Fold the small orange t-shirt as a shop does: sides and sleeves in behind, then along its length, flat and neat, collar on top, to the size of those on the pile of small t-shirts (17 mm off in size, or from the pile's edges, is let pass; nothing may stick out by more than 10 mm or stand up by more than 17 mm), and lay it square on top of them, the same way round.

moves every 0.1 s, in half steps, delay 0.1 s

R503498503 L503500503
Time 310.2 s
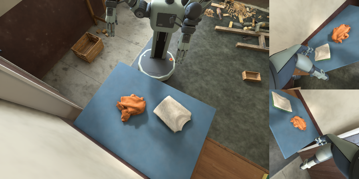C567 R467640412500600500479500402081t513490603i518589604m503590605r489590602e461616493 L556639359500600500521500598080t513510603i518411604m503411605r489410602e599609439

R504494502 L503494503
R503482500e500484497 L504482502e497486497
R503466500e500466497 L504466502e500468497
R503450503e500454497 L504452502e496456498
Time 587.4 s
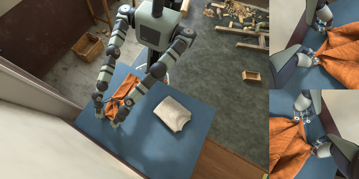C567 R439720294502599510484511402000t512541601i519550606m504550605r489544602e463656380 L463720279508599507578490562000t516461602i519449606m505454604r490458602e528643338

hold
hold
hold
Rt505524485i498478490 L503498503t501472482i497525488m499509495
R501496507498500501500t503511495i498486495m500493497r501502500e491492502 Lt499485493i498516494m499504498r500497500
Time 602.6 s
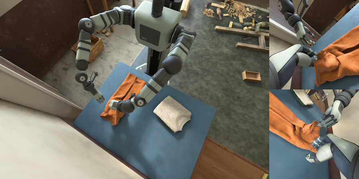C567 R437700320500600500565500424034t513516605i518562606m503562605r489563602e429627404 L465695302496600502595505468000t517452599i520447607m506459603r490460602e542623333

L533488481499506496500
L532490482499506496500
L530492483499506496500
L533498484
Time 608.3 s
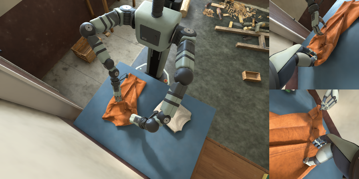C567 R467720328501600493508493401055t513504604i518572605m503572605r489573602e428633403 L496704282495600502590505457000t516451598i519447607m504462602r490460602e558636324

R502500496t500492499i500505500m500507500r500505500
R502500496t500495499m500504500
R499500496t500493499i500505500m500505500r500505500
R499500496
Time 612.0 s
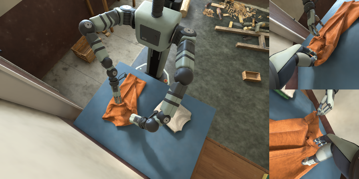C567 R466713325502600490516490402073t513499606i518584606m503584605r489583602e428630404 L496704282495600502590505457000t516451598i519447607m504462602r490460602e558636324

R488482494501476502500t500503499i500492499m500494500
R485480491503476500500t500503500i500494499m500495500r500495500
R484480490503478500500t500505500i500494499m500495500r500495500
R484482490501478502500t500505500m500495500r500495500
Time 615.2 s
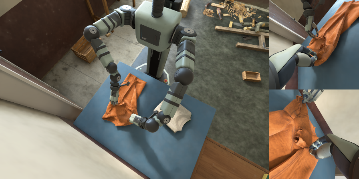C567 R462716316497599487480487403000t513535602i517547604m503549604r490549602e435633396 L496704282495600502590505457000t516451598i519447607m504462602r490460602e558636324

R500518503t502519491i499488495m501494497
R500516503t502519490i499488495m501494498r500495500
R500510500t502511494i499492496m500498499r500497500
R499502498502500499500t501497501i500499499m500503501r500501500
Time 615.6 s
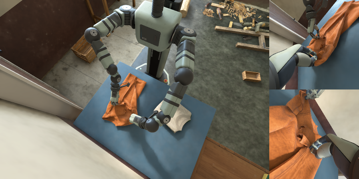C567 R462720316497599487481487403000t512542600i517546604m504545603r490547603e435636395 L496704282495600502590505457000t516451598i519447607m504462602r490460602e558636324

R499498498t500485504i501506501m499508502r500507500
R500498497t500487504i501504501m500506502r500505500
R499498496t500487503i501508501m500507501r500506500
R499498496i500504501m500502501r500502500
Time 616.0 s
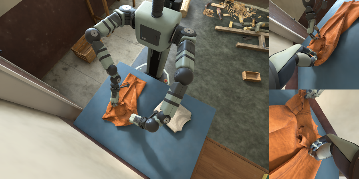C567 R462720315498599488480487403007t512531603i518550605m503551605r490551602e436636395 L496704282495600502590505457000t516451598i519447607m504462602r490460602e558636324

R497498497503500500500t500490501i500505500m500505500r500505500
R499500498t500492501i500501500m500503500r500502500
R500500497t500489501i500504500m500506500r500505500
R500500497i500502500m500503501r500502500
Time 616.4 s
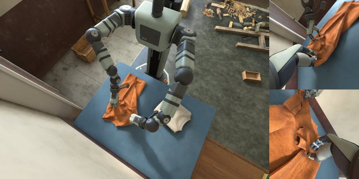C567 R461720314498599489480489403019t512524604i518555605m503555605r490556602e437636394 L496704282495600502590505457000t516451598i519447607m504462602r490460602e558636324

R497500497t500488500i500505500m500505500r500505500
R499500498502500499500t501492501i500502500m500501500r500502500
R499500498t501490500i500505500m500504500r500505500
R500500497503500500500i500503500r500503500
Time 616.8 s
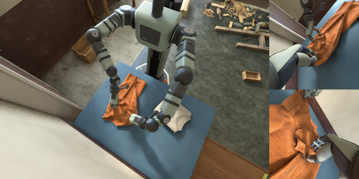C567 R461720313498599490480490402031t512515604i518559605m503559605r490560602e437636394 L496704282495600502590505457000t516451598i519447607m504462602r490460602e558636324

R497502497t501490500i500506500m500506500r500506500
R497500497502500499500t500494500i500503500m500503500r500502500
R497500497502500499500t500492500i500505500m500505500r500505500
R499500498t500495500i500503500m500503500r500503500
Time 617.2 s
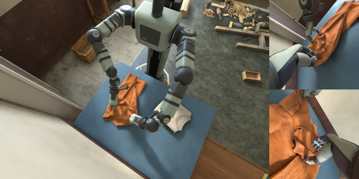C567 R461720311499600491480491402043t513509604i518565605m503565605r490565602e438636393 L496704282495600502590505457000t516451598i519447607m504462602r490460602e558636324

R500500497t500493499i500506500m500506500r500506500
R500500497503500500500t500495499i500503500m500503500r500503500
R497500497t500493499i500505500m500505500r500505500
R497500497t500495500
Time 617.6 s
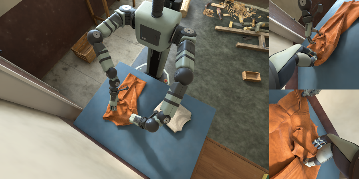C567 R461720310498600493480493402054t513503604i518570605m503570605r489570602e439636392 L496704282495600502590505457000t516451598i519447607m504462602r490460602e558636324

R497500497t500493500i500506500m500506500r500506500
R500500497t500496500i500503500m500503500r500503500
R499500498500500500500t500494500i500505500m500505500r500505500
R499500498t500496500m500503500
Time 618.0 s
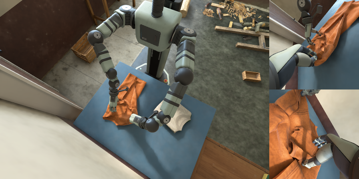C567 R460720309499600493480493402064t513498604i518575605m503575605r489575603e440637391 L496704282495600502590505457000t516451598i519447607m504462602r490460602e558636324

R499500496t500494500i500506500m500506500r500506500
R499500496502500499500
hold
hold
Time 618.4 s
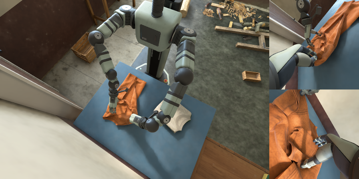C567 R460720308499600495480495402076t513493604i518581605m503581605r489581603e441637391 L496704282495600502590505457000t516451598i519447607m504462602r490460602e558636324

Rt499500500
Rt500505501i499498500m500498500r500498500
Rt500512502i499494501m500497500r500495500
Rt500518502i499491501m500495500r500494500
hold
R498500501t501508501i500497500m500498500
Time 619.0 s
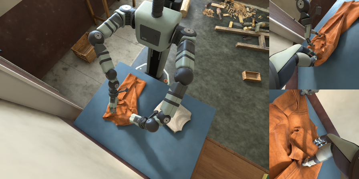C567 R460720308499600495480495402064t512501606i517576606m503578605r489577603e441637390 L496704282495600502590505457000t516451598i519447607m504462602r490460602e558636324

R499500498t501498500i500504500m500503500r500503500
R499500496t500491499i501509499m500506500r500507500
R499502496t500486498i501513499m500510500r500510500
R499500498t500487497m500507500r500508499
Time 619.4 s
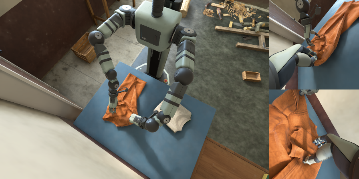C567 R460720307499600495480495402063t512503606i517577606m503580605r489579603e442637390 L496704282495600502590505457000t516451598i519447607m504462602r490460602e558636324

Rt501489497
Rt501493498
Rt501495499
hold
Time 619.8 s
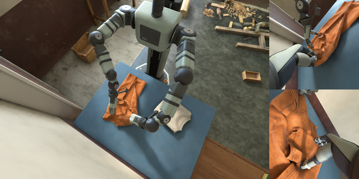C567 R460720307499600495480495402081t513490603i518586605m503586605r489587602e442637390 L496704282495600502590505457000t516451598i519447607m504462602r490460602e558636324

hold
R500492503t499509503i500497501m500498500r500497500 L499496506
R500484503t500524504i499489502m500493500r500494500 L498494507
R500478503t501539503i499481503m500489501 L498490507499500498500
R499474506t501535500i499481501m500488500r500494500 L496488508
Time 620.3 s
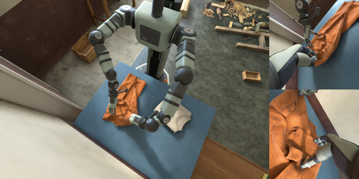C567 R460719307499600495480495402073t513497605i518582607m503584605r489584602e442637390 L495704282495600502590505457000t516451598i519447607m504462602r490460602e558636324

R498472504t499486498i500509498m500504500r500502500e495494504 L493488508499500498500
R497472505500498500500t499487498i501499497m500490499r500486500 L493488508500500497500
R493474508500490500500i501501497m500494499r500490500 L492488509499500496500
R488474514500480500500t500491499i500507499m500500499r500499500 L489484512497498497500
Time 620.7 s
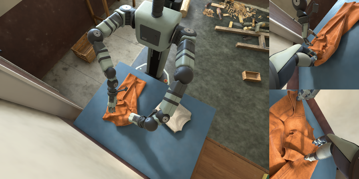C567 R459714307499600495481495402054t513509607i517574607m503577606r489579602e440634392 L494702283496600502590504457000t516451598i519447607m504462602r490460602e557634325

R478472520500476500500t500492499i500508500m500507500 L483482514497498497500
R470472527500476500500t500497499i500502499m500503500r500503500 L478480518497498497500
R465472530500476500500 L475480520499498496500
R462474533500476500500t500497499i500502499 L474480519499498496500
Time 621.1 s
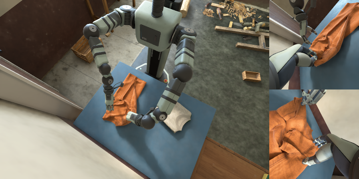C567 R455708310500600494496494400062t513502605i518577606m503576605r489576602e435630397 L491699285499600501591501458000t516451598i519447607m504462602r490460602e555630326

R460476533500476500500t500499500i500501500m500496500r500496500 L472482520497498497500
R458480534500476500500t500503500i500497500m500495500r500495500 L472484520497498497500
R462486533500476500500t500505500i500494500m500495500r500495500 L471486521497498497500
R467492529500476500500t500505500i500494500m500495500r500495500 L472492520497498497500
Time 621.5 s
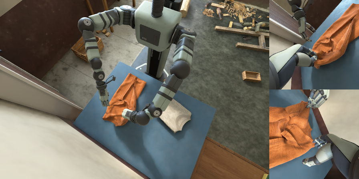C567 R447704317501600494513494401059t513503605i518576605m503572605r489572602e428627406 L485695288502600499592498460000t516451598i519447607m504462602r490460602e551626328

R470494524500478500500t500504500i500494500m500495500r500495500 L471498518497498497500
R472496523500480500500t500505500i500494500m500495500r500495500 L471504518499498496500
R475498523502480499500t500508500i500495500m500495500r500495500e487512513 L468508521499498496500
R476500522502478499500t500510500i500495500m500495500r500495500e489512512 L468512521499498496500
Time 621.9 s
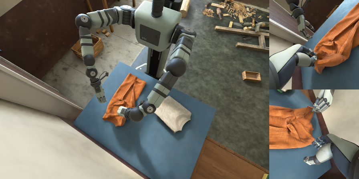C567 R441703322501600494529494404046t513508605i518568605m503566605r489566602e424626412 L479695291504600498592495461000t516451598i519447607m504462602r490460602e546625330

R476500522501480502500t500509500i500495500m500495500r500495500e492510509 L466516522496498495500
R479498519501480502500t500504500i500496500m500495500r500495500e495506507 L466520522496498495500
R484498515500480500500t500504500i500496500m500495500r500495500e497508500 L468522521497496497500
R489498512500480500500t500504500i500496500m500495500r500495500e501506494 L469522519497496497500
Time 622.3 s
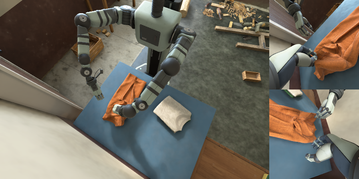C567 R436703326502600495543495410030t513518605i518562605m503559605r489560602e421628415 L472698295508600497592491463000t516451598i519447607m504462602r490460602e540627333

R493500508500482500500t500505500i500496500e504504492 L471526518499498496500
R498500504500486500500t500505500i500496500m500497500r500497500 L471528518499498496500
R500500503500488500500i500496500 L471532518497498497500
R500502503500488500500t500505499i500498500r500498500 L471534518496498495500
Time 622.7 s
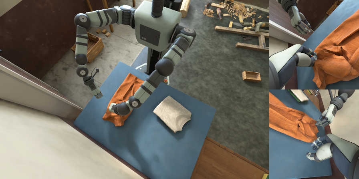C567 R433703328503600496554495416020t513523605i518557605m503554605r489555602e421628415 L465704299511599496593489464000t516451598i519447607m504462602r490460602e534632335

R498502504500488500500t501517494i500491497m500495498 L474538519496498495500
R500502503500488500500t499502500i500498500m500498500r500498500 L475536517499496496500
R501502502500488500500t499500500m500500501 L480530514497496497500
R504502502498488501500t500506498i500497499m500498499 L484524513497498497500
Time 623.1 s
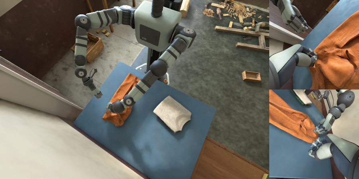C567 R433703328504600496561494421004t513534602i518550604m503551604r489553602e422629413 L459712302514599495593485466000t516451598i519447607m504462602r490460602e528640338

R503500503t500496501i500500501m500500501 L493512508
hold
Rt500493502i500502501m500501501
hold
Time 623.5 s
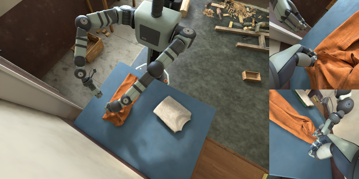C567 R433704328504600495565494424009t513530604i518551605m503551606r489552602e422629413 L456715303516599494593483467000t516451598i519447607m504462602r490460602e525644340

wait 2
R503498500 L507498502
R504498499 L508498501
L508498501
hold
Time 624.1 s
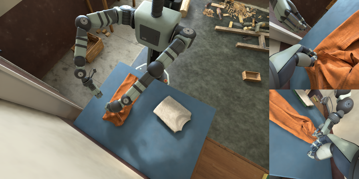C567 R433704328504600495565494424012t513527604i518552605m503551605r489552602e422629412 L456715303516599494593483467000t516451598i519447607m504462602r490460602e526644340

hold
hold
L503498503500496500500
L500498500500490500500
L497498500500488500500
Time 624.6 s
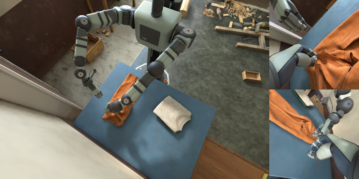C567 R433704328504600495565494424012t513527604i518552605m503551605r489552602e422629412 L456715303516599494593483468000t516451598i519447607m504462602r490460602e526644339

L494498499501490502500
L492498499500490503500
L490500498500488503500
L490498498498488501500
